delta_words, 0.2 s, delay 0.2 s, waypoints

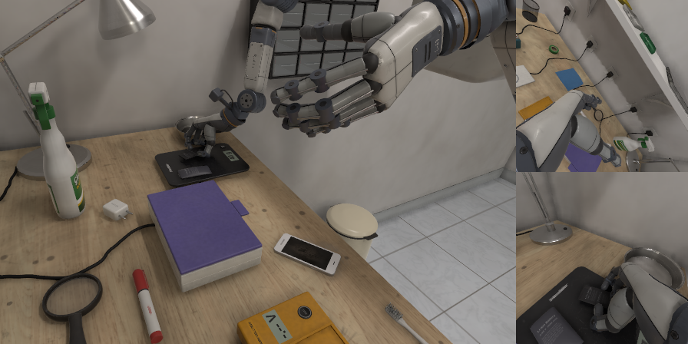R -150 441 793, -37 85 -37, -69 1 72, 19, tips 17 20 107, 18 63 109, 6 44 65, -10 42 58, -22 41 53. L 49 79 354, -88 27 40, 27 -42 87, 96, tips 15 12 123, 21 -106 124, 4 -106 125, -13 -107 122, -28 -104 102. Camera 1365, 4 52 85, 100 -7 0

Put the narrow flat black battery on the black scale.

R down 6 tipaway 0 close 15t499502499i501495498m500500500r500500501l500500501 L right 0
